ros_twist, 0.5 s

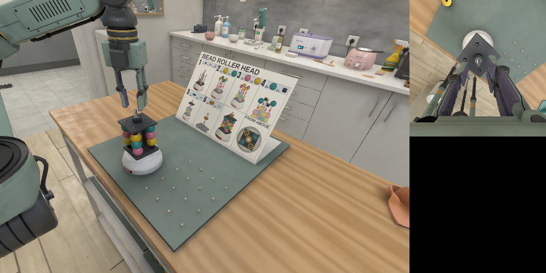R 548 81 229, 1 0 -100, 51 -86 1, 34. Base. Camera 241 -349 470, 69 44 -57, 57 -82 6

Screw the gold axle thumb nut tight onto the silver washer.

twist: {linear: {x: 0.065, y: 0.131, z: -0.017}, angular: {x: 0.01, y: 0.01, z: 0.36}}
gripper: {position: 0.034}
cmd_vel: {linear: {x: 0.000, y: 0.000}, angular: {z: 0.000}}
